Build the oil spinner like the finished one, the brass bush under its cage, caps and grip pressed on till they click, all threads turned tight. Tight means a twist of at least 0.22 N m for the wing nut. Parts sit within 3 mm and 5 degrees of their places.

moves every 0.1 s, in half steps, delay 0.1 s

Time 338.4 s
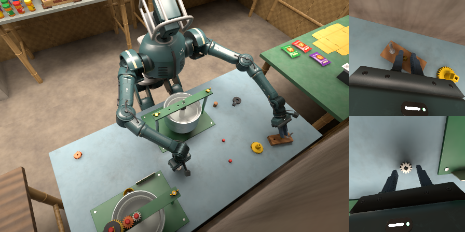C557 R521758338500600499419499441050e456688374 L679748384537570439415499447020e617693478

L500524500
L500516500
L499510498
hold
hold
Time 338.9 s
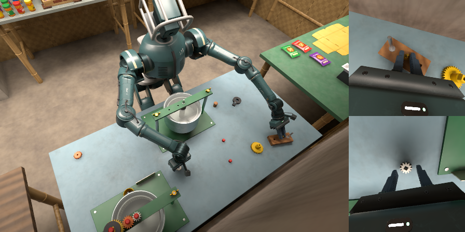C557 R521758338500600499419499441050e456688374 L679754384537570439415499448017e616697476

L500500500500500500483
hold
hold
hold
hold
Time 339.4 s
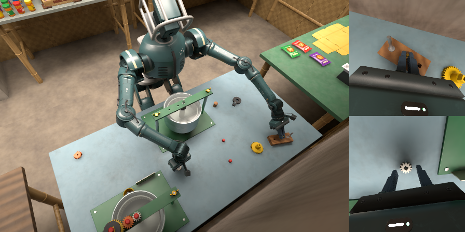C557 R521758338500600499419499441050e456688374 L679754384537570439415499448006e616697476

hold
L500478500
L496452501
L470430504500502500500
L441422506500504500500
L411432510500506500500
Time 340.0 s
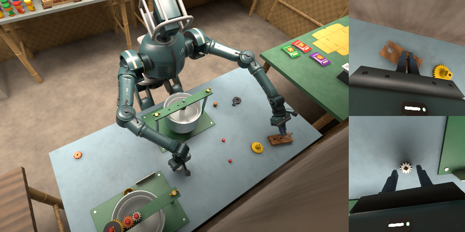C557 R521758338500600499419500441050e456688374 L675742384536570439414499448006e619689481

L386450515501508502500
L376458515500508503500
L375458513498508501500e503454539
L375458513500508500500
L375458513501508502500
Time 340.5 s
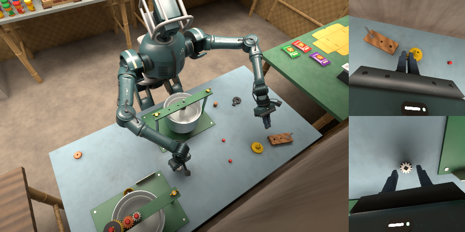C557 R521758338500600499419500441050e456688374 L643728388532570436411499454006e622673496

L376456512501508502500
L378456514500508500500e491468502
L375456513500508500500
L375458513503508500500
L378458511501508502500
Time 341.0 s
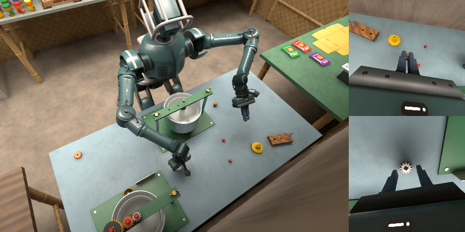C557 R521758338500600499419499441050e456688374 L609717393527570434408499461006e621664498

L376456512500508500500e476458468
L376456512500508500500e471452461
L378458514500508500500e465452456
L380458514500508500500
L378458514501508502500
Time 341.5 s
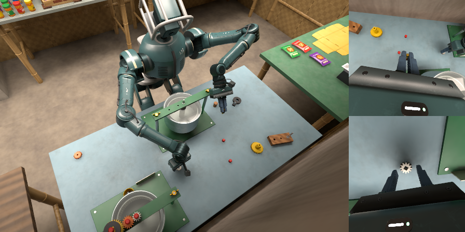C557 R521758338500600499419499441050e456688374 L575705397523570433405500467006e614653489

L376458512501508502500
L378456514500508500500e433446449
L382458513500506500500e428446455
L385460513500508500500e426456459
L394466511500508500500e430464464
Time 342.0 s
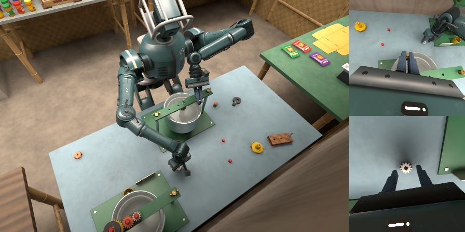C557 R521758338500600499419499441050e456688374 L541693402519571432404500474006e597639476

L406470511500506500500
L422492509501504502500
L437518507501504502500
L460534504
L481538502
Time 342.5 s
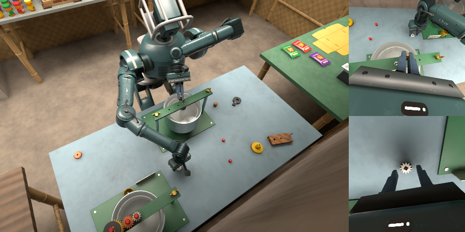C557 R521758338500600499419499441050e456688374 L519692404515571432402500478006e580632466

L494532499500502500500
L500524500
hold
L500504500
hold
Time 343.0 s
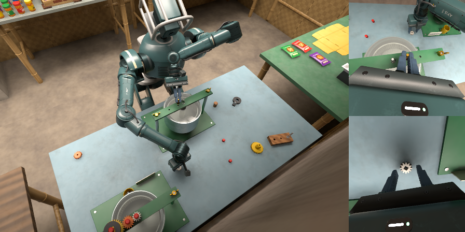C557 R521758338500600499419499441050e456688374 L517698405515571431402500479006e578634463

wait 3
L501506502
L503510500
L503512500501500502500
L501512502e497500500
L500512500
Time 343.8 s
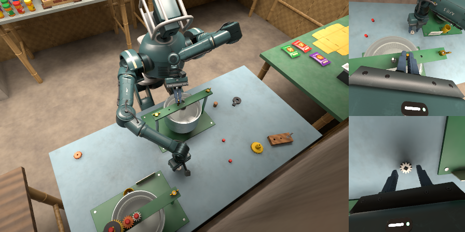C557 R521758338500600499419499441050e456688374 L518700405515572432402500479006e578635462

L499510498
L500510500
L500512500
L500512500
L500512500
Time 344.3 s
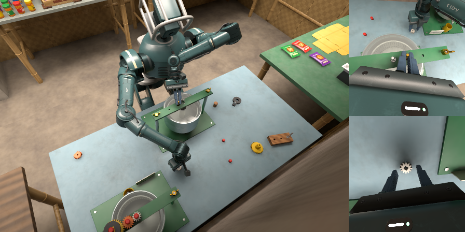C557 R521758338500600499419499441050e456688374 L518703404515572432402500479006e577636461

L500510500
L500506500
L500504500
hold
hold
L500500500500500500500
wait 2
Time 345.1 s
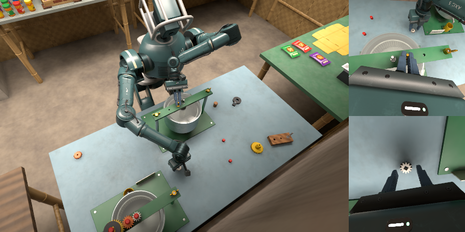C557 R521758338500600499419499441050e456688374 L518705405515571431402500479006e577636460

hold
L500500500500500500513
hold
hold
hold
hold
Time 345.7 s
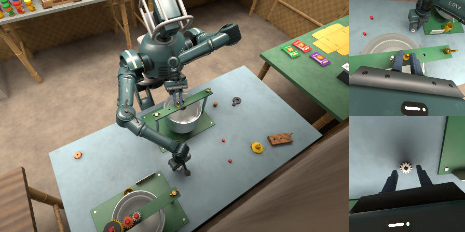C557 R521758338500600499419499441050e456688374 L518705405515571431402500479019e577636460

hold
L500480500
L504460499
L530444496500496500500
L562444494498492501500
L595474490497490500500
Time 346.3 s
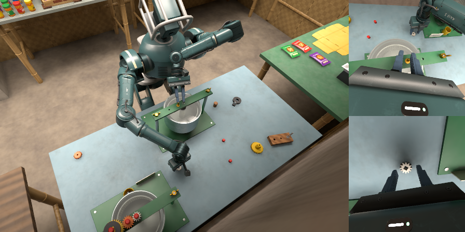C557 R521758338500600499419500441050e456688374 L522696404516571432403499477019e580634464

L616508488495486497500e572518548
L622526486493486498500e569526547
L621526488494486499500e569532547
L625526489496486498500e564538548
L624526488495486497500e557538549
